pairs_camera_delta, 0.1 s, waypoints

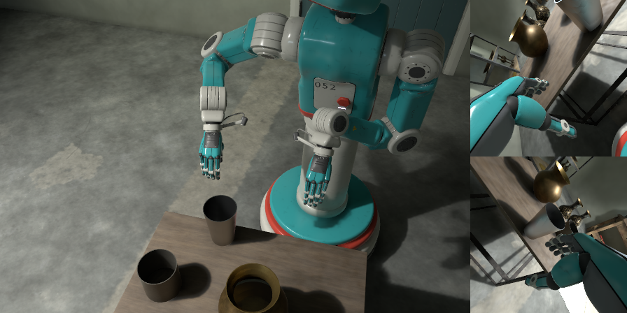R -40 27 939, 8 75 66, -13 67 -73, 48, tips 10 1 82, 14 59 83, 3 60 83, -8 59 80, -18 59 72. L 175 76 907, 5 72 70, 37 -66 66, 63, tips 10 8 81, 14 -69 82, 3 -70 83, -8 -70 80, -19 -69 68. Camera 1174, -4 -72 -69

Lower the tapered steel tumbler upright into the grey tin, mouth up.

R: position x=+15 y=+26 z=-72 rotation rx=-10.0 ry=-7.3 rz=-5.4 grip=-12 thumb thumb_x=+0 thumb_y=+6 thumb_z=+0 index index_x=+0 index_y=-6 index_z=+0 middle middle_x=+0 middle_y=-7 middle_z=+0 ring ring_x=+0 ring_y=-5 ring_z=+0 little little_x=+0 little_y=-5 little_z=+0 | L: position x=+0 y=+0 z=+0 rotation rx=-0.3 ry=+0.0 rz=+0.1
